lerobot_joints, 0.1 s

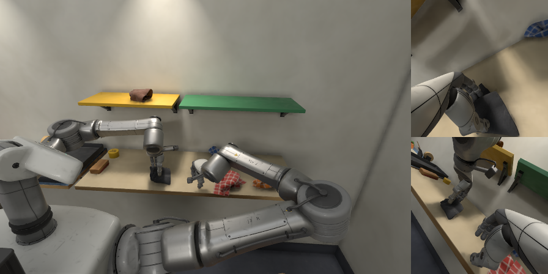R joints 46 106 -39 131 -103 35 -143, 502 -294 68, 29 11 -95, 89 35 31, 38, tips 14 24 134, 25 78 136, 6 78 135, -11 79 131. L joints 102 22 -72 85 -114 99 -81, 593 -104 55, 1 0 -100, -95 -33 -1, 51, tips 13 -17 134, 25 -85 135, 7 -85 135, -11 -85 132. Torso joints 500. Base. Camera -238 -360 622, 91 4 -42, 5 -100 2
{"right_j1.pos": 46.4, "right_j2.pos": 105.8, "right_j3.pos": -39.1, "right_j4.pos": 130.6, "right_j5.pos": -103.3, "right_j6.pos": 35.4, "right_j7.pos": -143.0, "right_grip.pos": 37, "right_thumb_x.pos": 14.1, "right_thumb_y.pos": 23.6, "right_thumb_z.pos": 134.2, "right_index_x.pos": 25.0, "right_index_y.pos": 77.6, "right_index_z.pos": 135.7, "right_middle_x.pos": 6.1, "right_middle_y.pos": 77.7, "right_middle_z.pos": 135.0, "right_ring_x.pos": -11.3, "right_ring_y.pos": 78.5, "right_ring_z.pos": 131.3, "left_j1.pos": 102.0, "left_j2.pos": 22.3, "left_j3.pos": -72.4, "left_j4.pos": 84.8, "left_j5.pos": -114.4, "left_j6.pos": 99.3, "left_j7.pos": -81.0, "left_grip.pos": 50, "left_thumb_x.pos": 13.1, "left_thumb_y.pos": -17.2, "left_thumb_z.pos": 134.3, "left_index_x.pos": 24.8, "left_index_y.pos": -84.8, "left_index_z.pos": 135.4, "left_middle_x.pos": 6.9, "left_middle_y.pos": -84.7, "left_middle_z.pos": 135.1, "left_ring_x.pos": -11.3, "left_ring_y.pos": -85.3, "left_ring_z.pos": 131.7, "t1.pos": 500.2, "forward.pos": 0.0, "left.pos": 0.0, "turn_left.pos": 0.0}

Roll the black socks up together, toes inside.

{"right_j1.pos": 46.4, "right_j2.pos": 105.8, "right_j3.pos": -39.1, "right_j4.pos": 130.6, "right_j5.pos": -103.3, "right_j6.pos": 35.4, "right_j7.pos": -143.0, "right_grip.pos": 36, "right_thumb_x.pos": 14.5, "right_thumb_y.pos": 24.3, "right_thumb_z.pos": 134.5, "right_index_x.pos": 25.2, "right_index_y.pos": 77.9, "right_index_z.pos": 135.4, "right_middle_x.pos": 6.1, "right_middle_y.pos": 78.1, "right_middle_z.pos": 135.0, "right_ring_x.pos": -11.2, "right_ring_y.pos": 78.6, "right_ring_z.pos": 131.3, "left_j1.pos": 103.0, "left_j2.pos": 22.4, "left_j3.pos": -72.2, "left_j4.pos": 85.0, "left_j5.pos": -114.2, "left_j6.pos": 99.9, "left_j7.pos": -81.0, "left_grip.pos": 52, "left_thumb_x.pos": 13.4, "left_thumb_y.pos": -16.1, "left_thumb_z.pos": 134.3, "left_index_x.pos": 24.8, "left_index_y.pos": -85.5, "left_index_z.pos": 135.4, "left_middle_x.pos": 6.9, "left_middle_y.pos": -86.5, "left_middle_z.pos": 135.1, "left_ring_x.pos": -11.3, "left_ring_y.pos": -86.0, "left_ring_z.pos": 131.7, "t1.pos": 500.1, "forward.pos": -0.2, "left.pos": 0.0, "turn_left.pos": 0.0}
